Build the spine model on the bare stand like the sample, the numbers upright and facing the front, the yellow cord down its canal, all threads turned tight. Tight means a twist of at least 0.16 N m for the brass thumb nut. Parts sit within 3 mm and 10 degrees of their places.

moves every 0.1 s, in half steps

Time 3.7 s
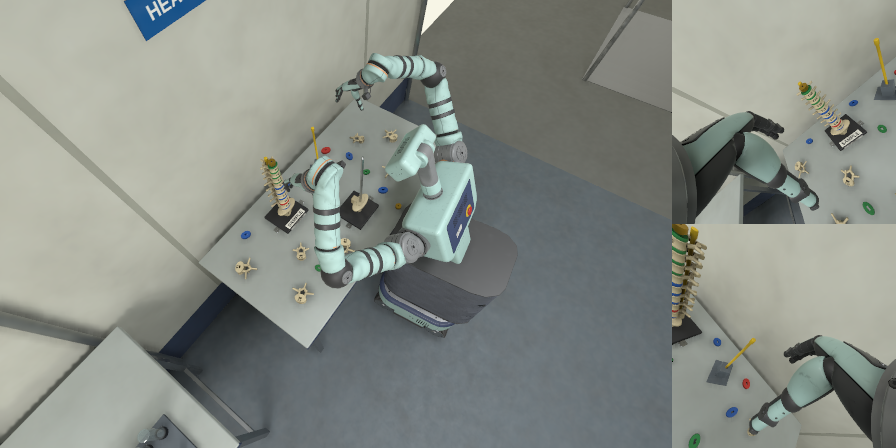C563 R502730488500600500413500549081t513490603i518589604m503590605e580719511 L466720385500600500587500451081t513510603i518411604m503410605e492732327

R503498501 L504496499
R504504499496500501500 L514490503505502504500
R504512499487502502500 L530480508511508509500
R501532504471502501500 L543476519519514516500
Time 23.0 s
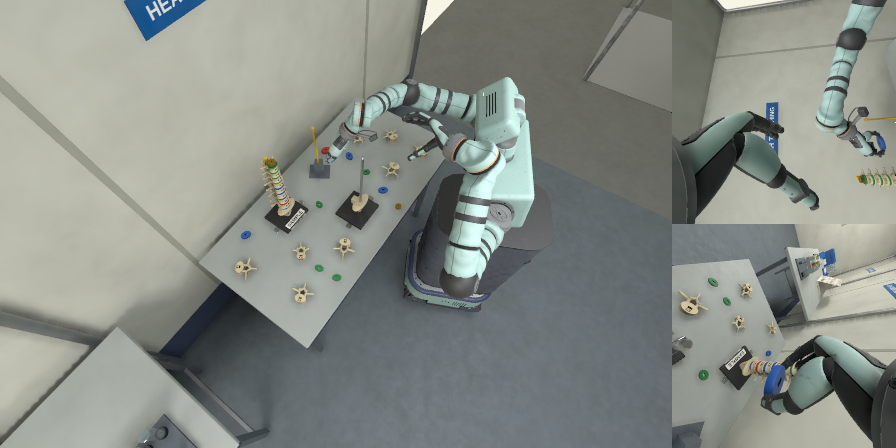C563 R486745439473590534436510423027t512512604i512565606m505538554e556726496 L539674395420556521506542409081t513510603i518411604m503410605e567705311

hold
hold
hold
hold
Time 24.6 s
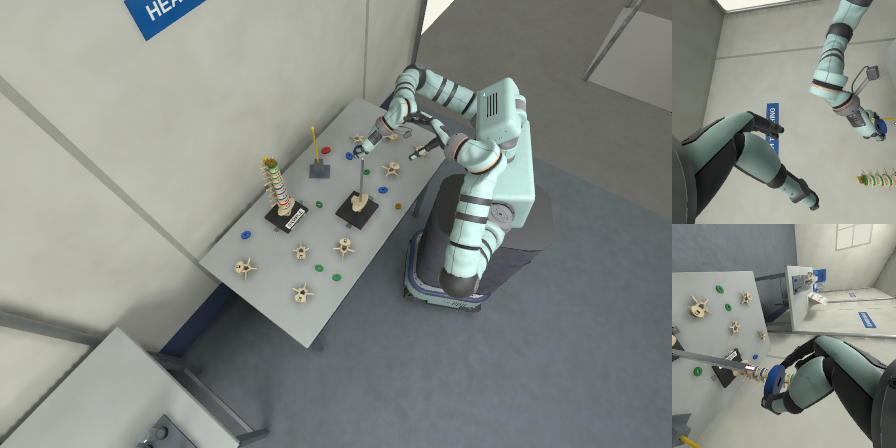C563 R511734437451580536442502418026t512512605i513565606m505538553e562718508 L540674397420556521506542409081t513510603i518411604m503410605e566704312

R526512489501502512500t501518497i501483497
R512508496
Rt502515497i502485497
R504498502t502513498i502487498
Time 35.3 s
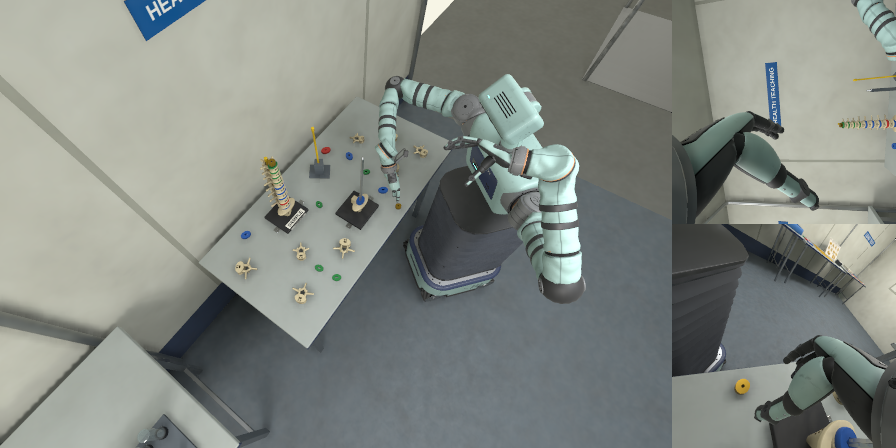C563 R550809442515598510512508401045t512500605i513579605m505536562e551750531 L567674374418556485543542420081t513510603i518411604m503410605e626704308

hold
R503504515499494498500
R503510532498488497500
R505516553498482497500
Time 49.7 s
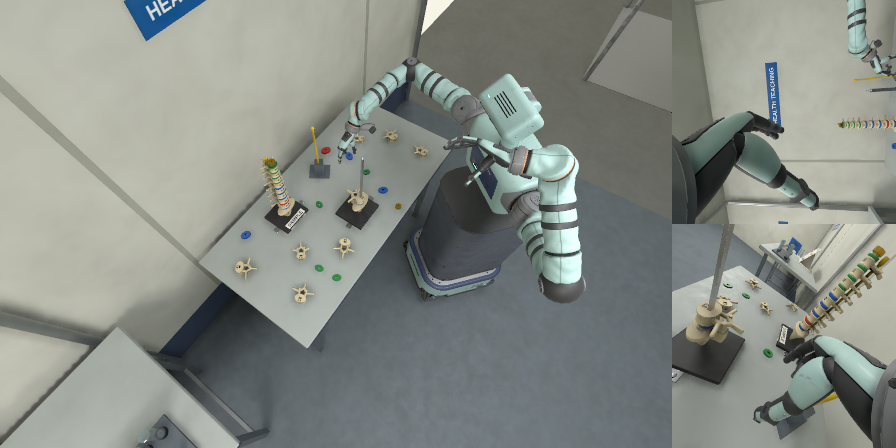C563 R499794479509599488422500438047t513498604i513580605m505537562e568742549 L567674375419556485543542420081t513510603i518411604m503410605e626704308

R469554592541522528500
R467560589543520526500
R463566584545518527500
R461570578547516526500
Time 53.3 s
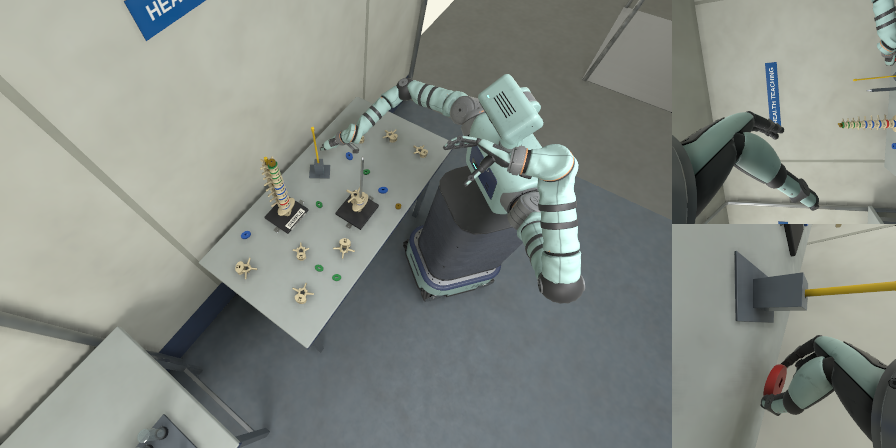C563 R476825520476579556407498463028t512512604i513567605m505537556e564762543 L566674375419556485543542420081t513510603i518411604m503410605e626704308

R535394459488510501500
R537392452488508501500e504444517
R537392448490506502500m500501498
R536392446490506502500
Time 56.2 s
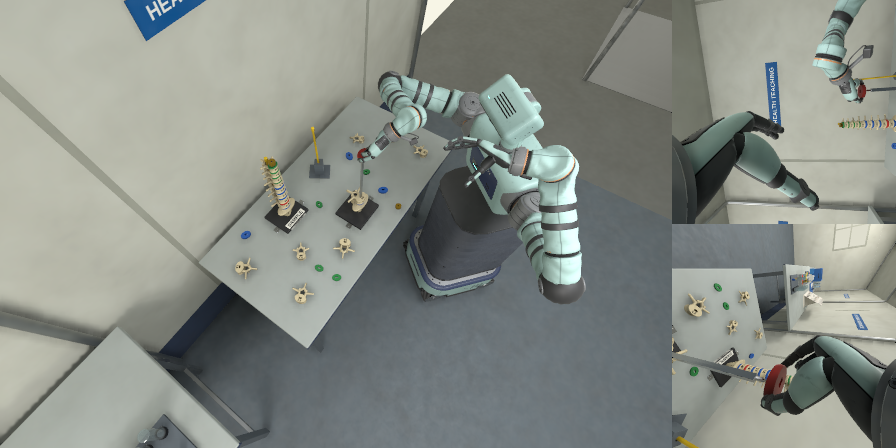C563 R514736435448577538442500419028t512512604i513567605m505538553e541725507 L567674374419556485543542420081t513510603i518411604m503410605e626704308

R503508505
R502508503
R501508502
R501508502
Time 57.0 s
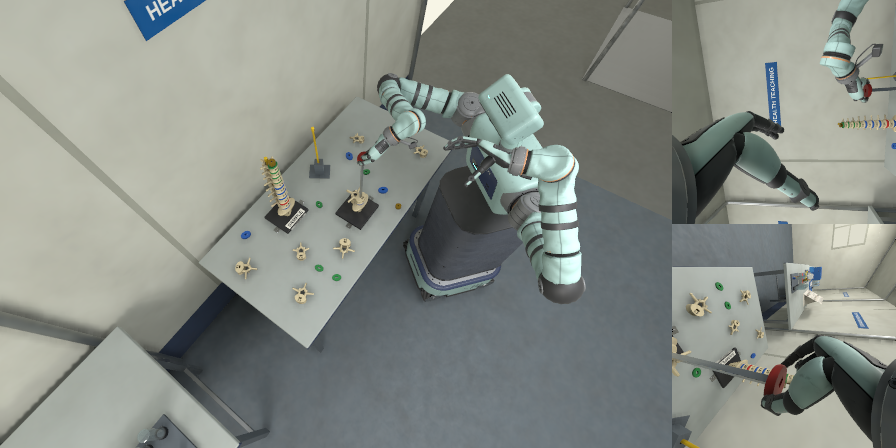C563 R514741435448577537441499419028t512512604i513567605m505538553e540728508 L567674374419556485543542420081t513510603i518411604m503410605e626704308

R503508501t503517498
R503508501
R501508502
R501506502
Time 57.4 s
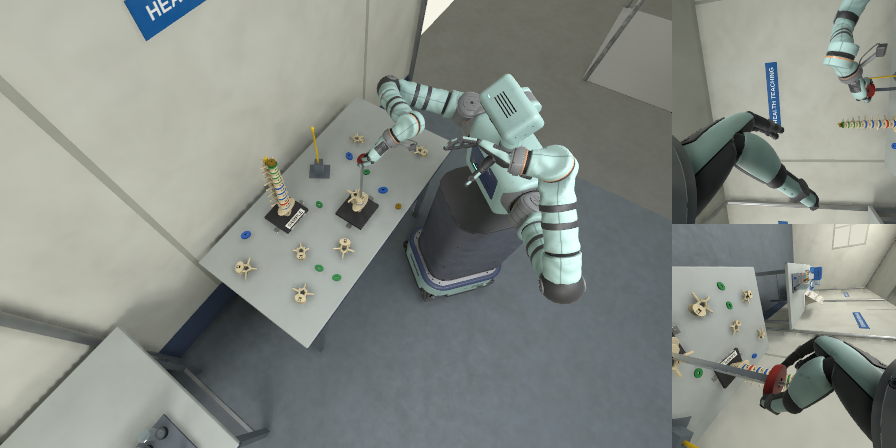C563 R514744436448577537441499419028t513511605i513567605m505538553e540730508 L567674374419556485543542420081t513510603i518411604m503410605e626704308

R503502501
hold
Rt501518497
hold
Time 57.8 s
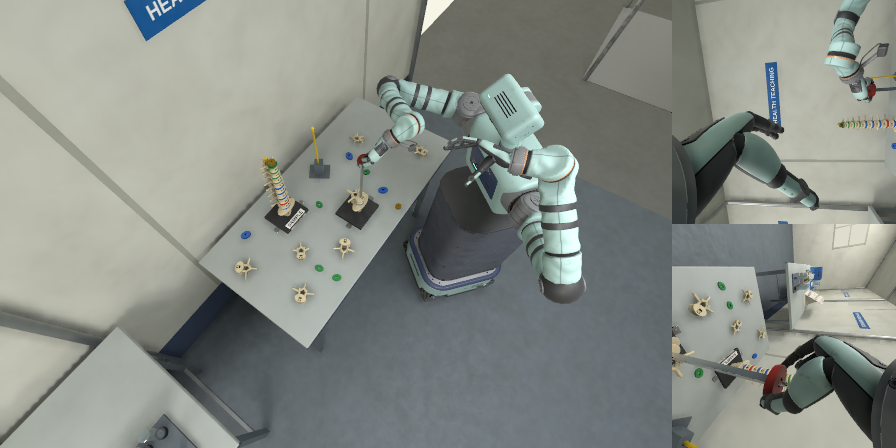C563 R514745435448577537441499419028t513511605i513567605m505538553e540731508 L567674374419556485543542420081t513510603i518411604m503410605e626704308

R503506501
R503530501
R503558501
R503582501
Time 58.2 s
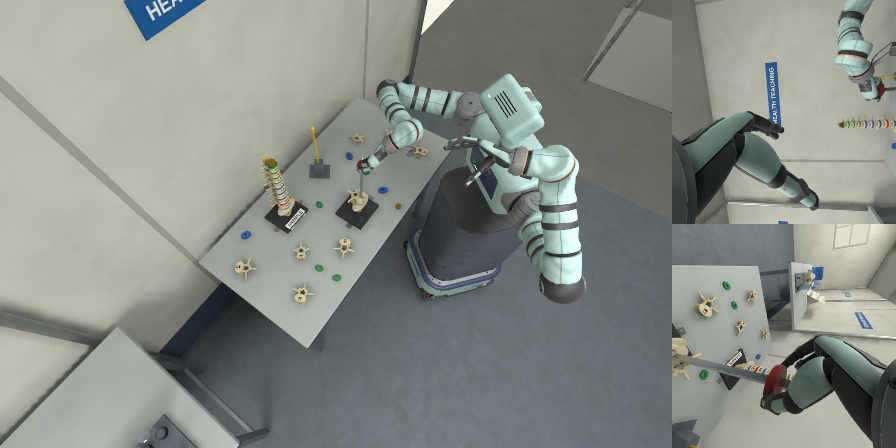C563 R514754435448577537441499419028t513511605i513567605m505538553e540735509 L567674374419556485543542420081t513510603i518411604m503410605e626704308

R503596501
R503598501
R503600501e509578506
R503600501
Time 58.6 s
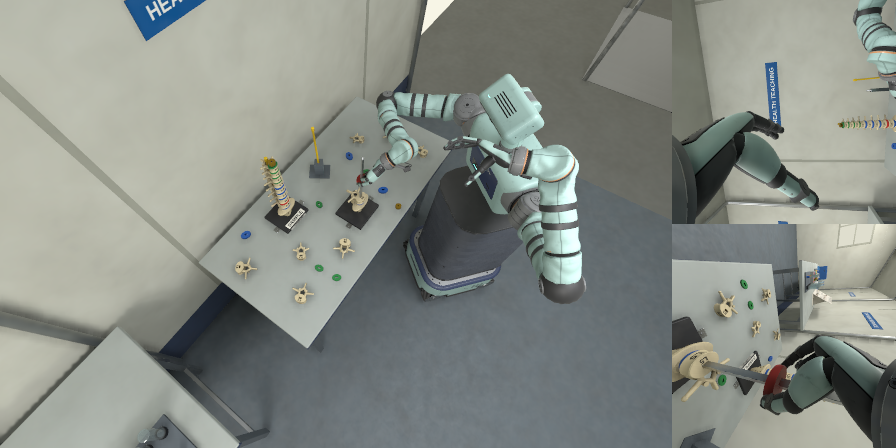C563 R514777435448577537441499419028t513511605i513567605m505538553e541751510 L567674374419556485543542420081t513510603i518411604m503410605e626704308

R503598501
R503598501
R503592501
R503576501
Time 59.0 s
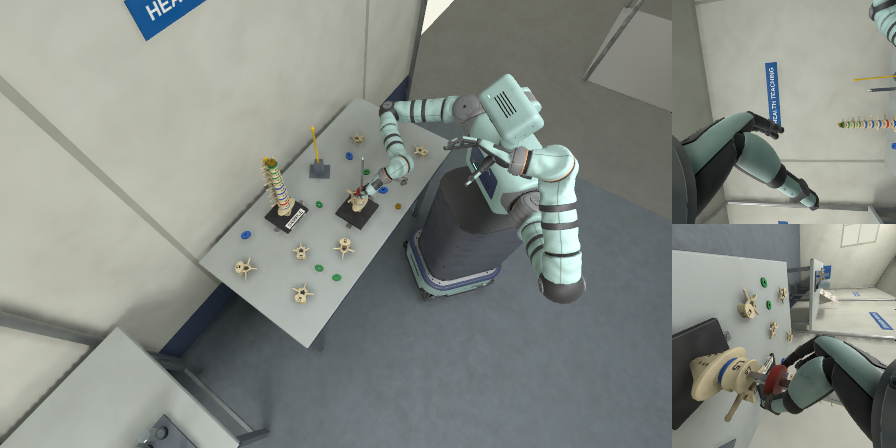C563 R514798435448577537441499419028t513511605i513567605m505538553e545765512 L567674374419556485543542420081t513510603i518411604m503410605e626704308

R503556501
R503536501
R503518501
R503504501
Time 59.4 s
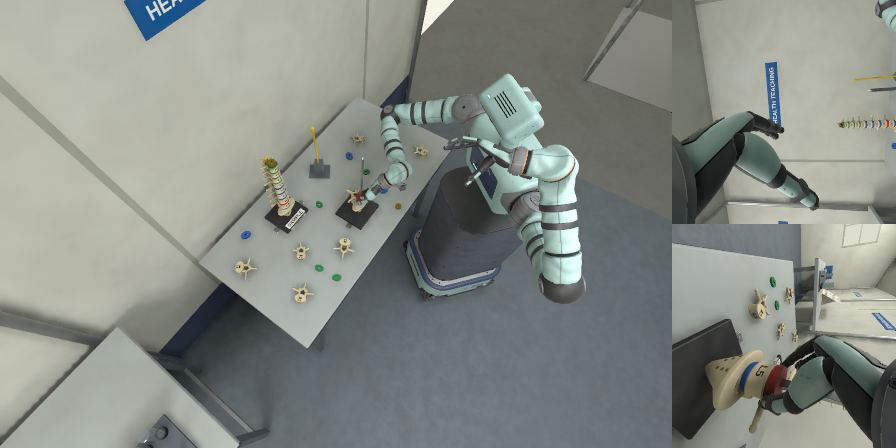C563 R514805435448577537441499419028t511511605i512567605m505538553e547770512 L567674374419556485543542420081t513510603i518411604m503410605e626704308

hold
R501500502
hold
R501496502
hold
R501498502
hold
Rt502512498i501488498
Rt500504500i500496500
Rt500499500i500501500
Rt500499500i500501500
Rt501498500i501502500
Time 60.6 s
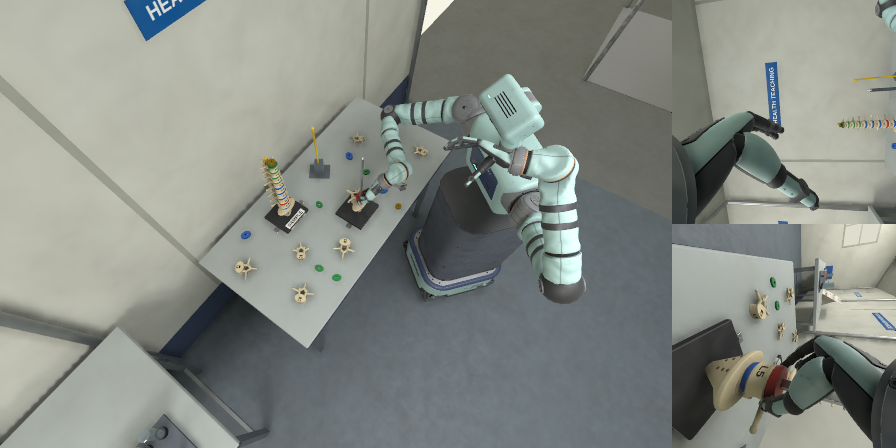C563 R514805435448577537441499419031t511510605i512569605m505538553e547770512 L567674374419556485543542420081t513510603i518411604m503410605e626704308

Rt501498500i501502500
Rt501494500i500506500m500499502
Rt501491500i500508500m500499505
Rt501493500i500507500m500498506
Rm500499506
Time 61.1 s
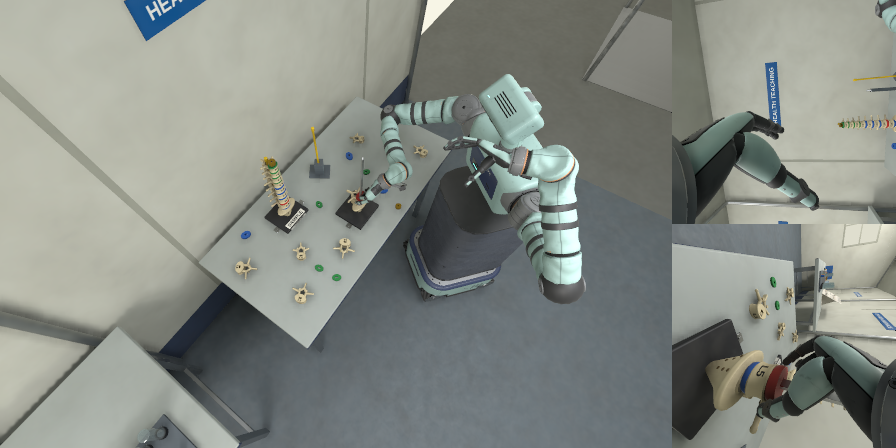C563 R514805435448577537441499419042t512502605i512577605m505536557e547770512 L567674374419556485543542420081t513510603i518411604m503410605e626704308

Rm500500505
hold
R504494499
R513482494
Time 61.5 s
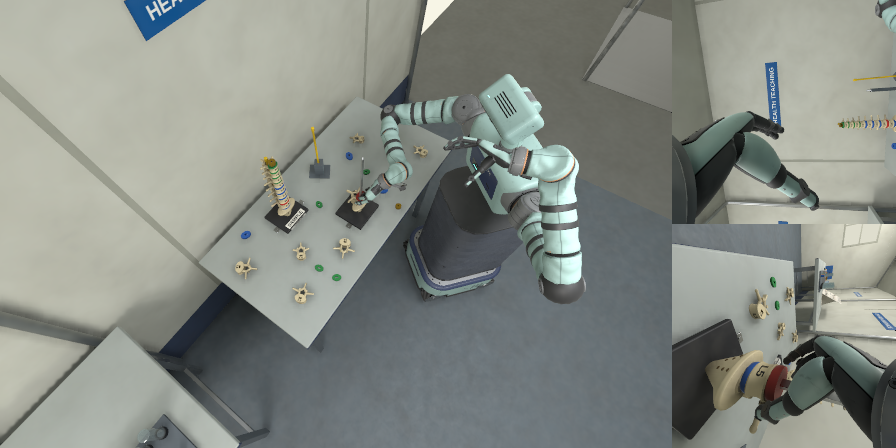C563 R514805435448577537441499419044t513500605i512578605m505536562e547770512 L567674374419556485543542420081t513510603i518411604m503410605e626704308

R523466487499502498500m500500501
R532446483498506494500
R539428483498512487500
R544414486496520481500e473460451
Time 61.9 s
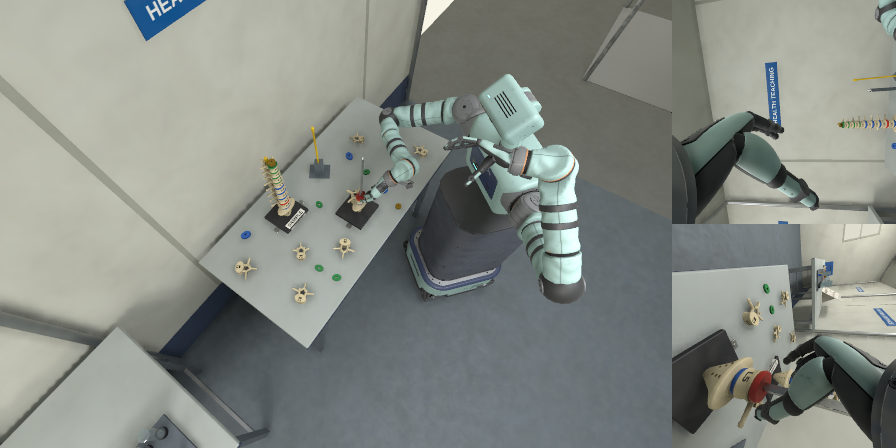C563 R519797432452579538438500421044t513500605i512578605m505536562e544768506 L567674374419556485543542420081t513510603i518411604m503410605e626704308

R543402492493524476500e467422452
R542392498491528472500e466382468
R541388506491532470500e476354483
R539386514488534469500e493354500
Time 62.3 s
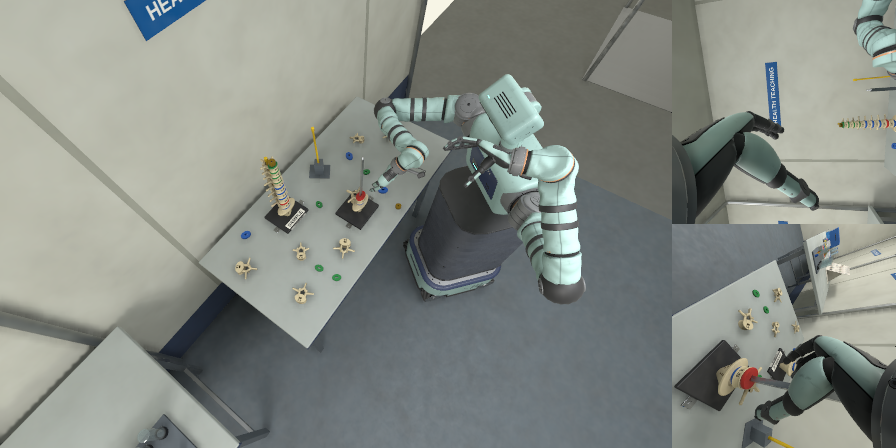C563 R530773431478589540424511436044t513500605i513578605m505536562e538745499 L566674374419556485543542420081t513510603i518411604m503410605e626704308

R538390520485532471500e509372516
R529406521488528476500e514406520
R521424520490522482500
R514446517493516486500
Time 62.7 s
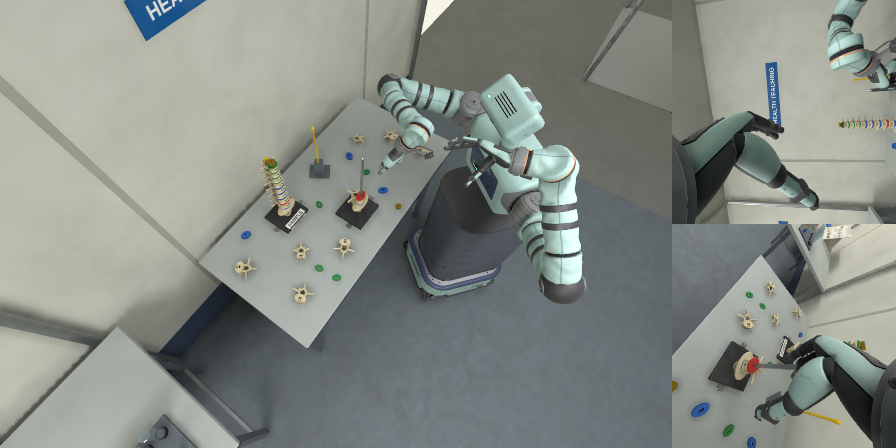C563 R537753435502594534415519451044t513500605i512578605m505536562e540722503 L567674374418556485543542420081t513510603i518411604m503410605e626704308

R509464513494512492500
R505482507498506497500
hold
R501496502
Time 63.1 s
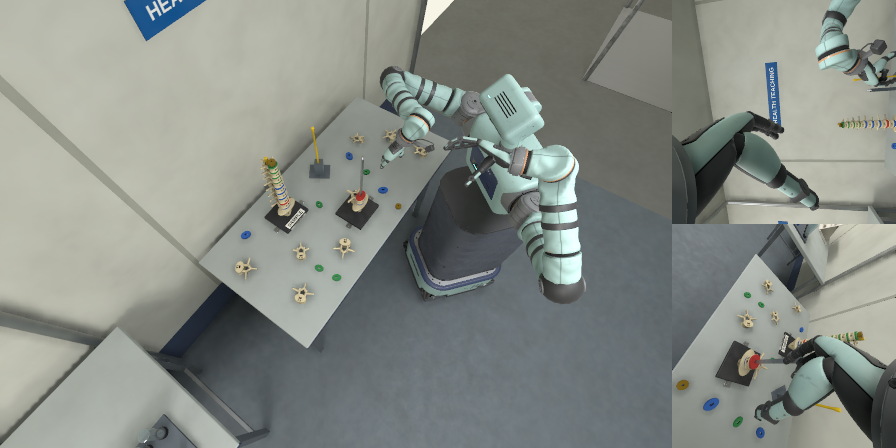C563 R538749436507595532414522455044t513500605i512578605m505536562e542718505 L567674374419556485543542420081t513510603i518411604m503410605e626704308

hold
hold
hold
B501501500
B503504499
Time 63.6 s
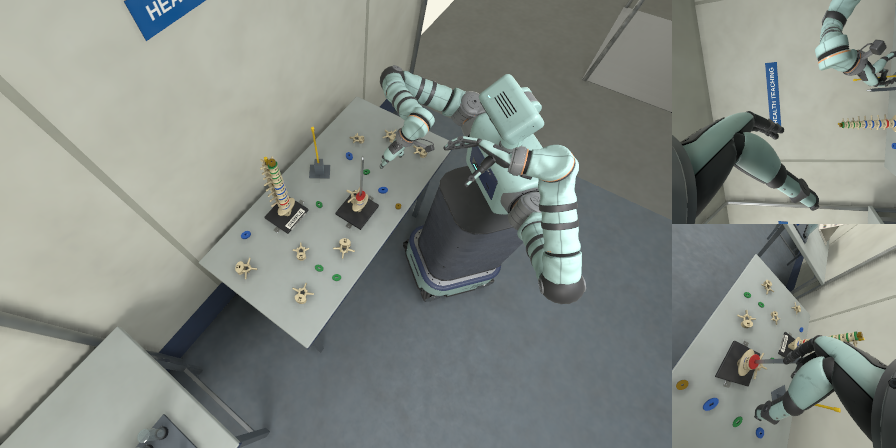C563 R538749436507595532413522455044t513500605i512578605m505536562e542718505 L567673374418556485543542420081t513510603i518411604m503410605e626704308

B505509497
B508514495
B512519494
B515523493
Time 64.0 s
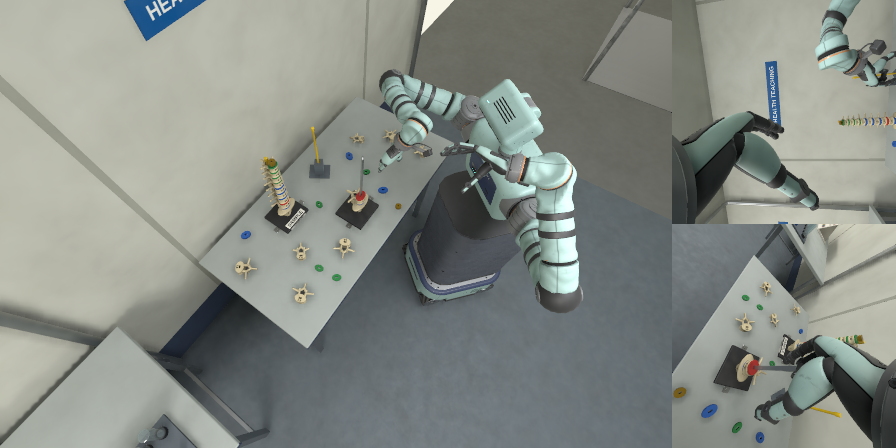C563 R536749431507595532413521456044t513500605i512578605m505536562e541718499 L563673368418556486542541419081t513510603i518411604m503410605e622704302

B517527491
B519531490
B521534488
B524538487
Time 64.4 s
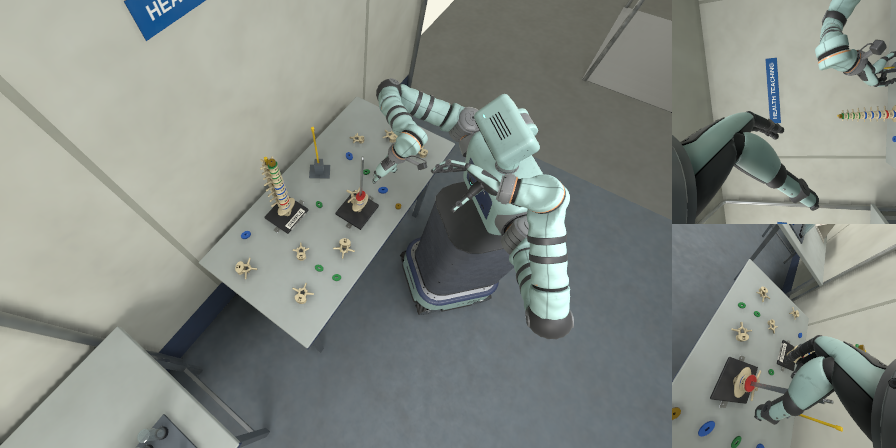C563 R531749420508595531412522459044t513500605i512578605m505536562e538718488 L557674357418556488540542418081t513510603i518411604m503410605e613704288

B526542486
B528545485
B531548484
B533551484
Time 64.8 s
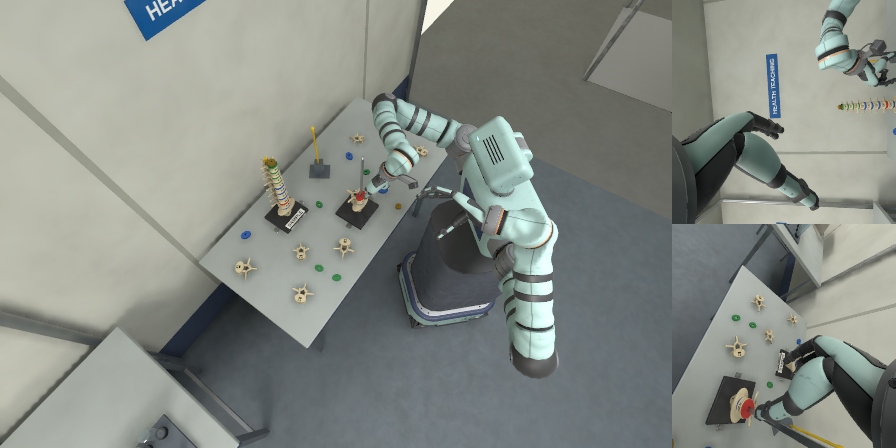C563 R522749401510595531410522463044t513500605i512578605m505536562e533718471 L544674337417556493536542416081t513510603i518411604m503410605e599704268

B534553483
B535556481
B536558481
B537559481
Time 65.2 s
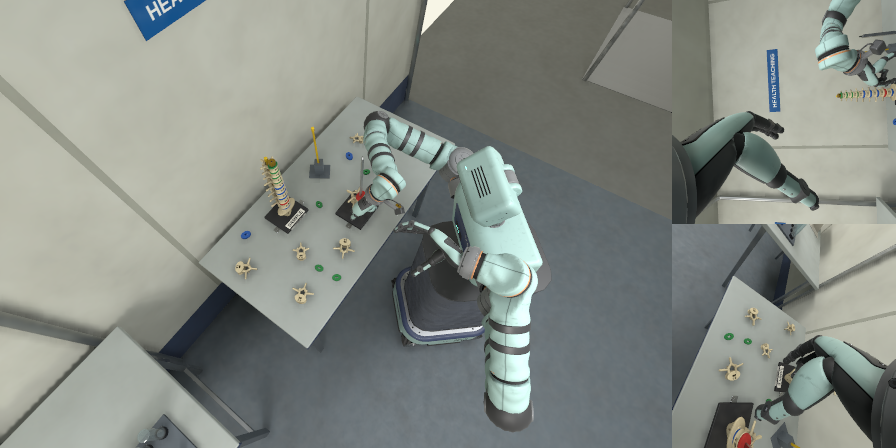C563 R512749383511595530408522468044t513500605i512578605m505536562e525718450 L531674318417556497531542415081t513510603i518411604m503410605e580704244

B538560480
B539561479
B540561480
B540562480
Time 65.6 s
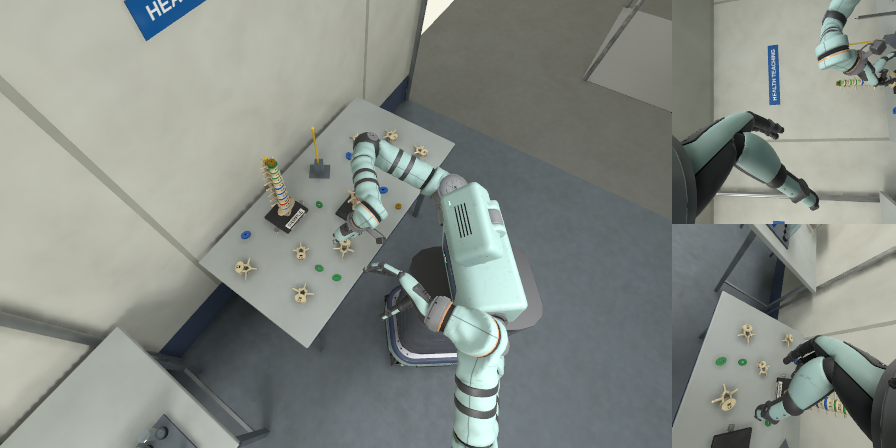C563 R498749362513595530406522474044t513500605i512578605m505536562e516718428 L513674295417556502526542413081t513510603i518411604m503410605e558704218

B540562479
B539561479
B539561480
B538560481
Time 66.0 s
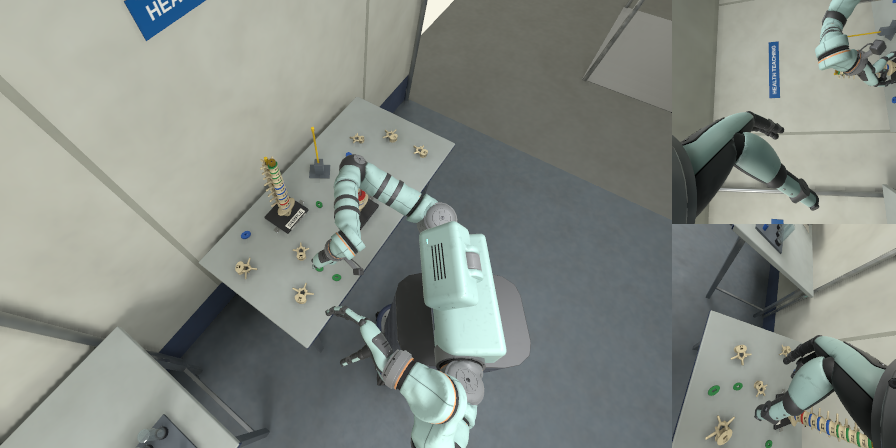C563 R481749338515595529404522480044t513500605i512578605m505536562e505718406 L491674271417556508520542411081t513510603i518411604m503410605e534704194

B537558481
B536556481
B535555482
B533553482
